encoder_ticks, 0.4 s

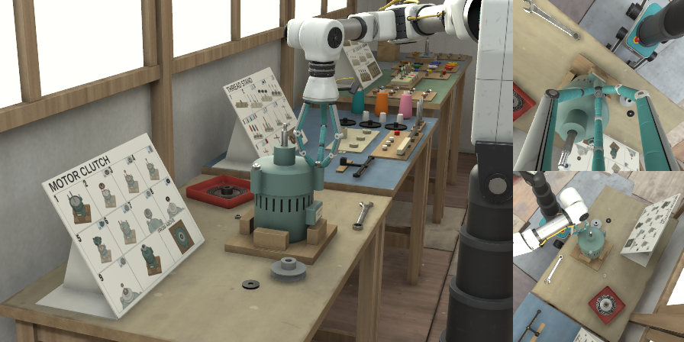R joints 74 58 -80 119 -100 90 148, 394 -189 217, 0 0 -100, -4 100 0, 16, tips 0 -15 200, 13 7 200, -12 7 200. Torso joints 406. Base. Camera 59 1417 696, 28 -91 -29, -96 -29 1
2886,2708,1138,3406,907,3076,3737,16,0,-15,200,13,7,200,-12,7,200,406,0,0,2048

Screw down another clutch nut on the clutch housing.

2906,2711,1113,3404,914,3062,3217,25,0,-18,199,16,9,199,-17,9,199,406,0,0,2048
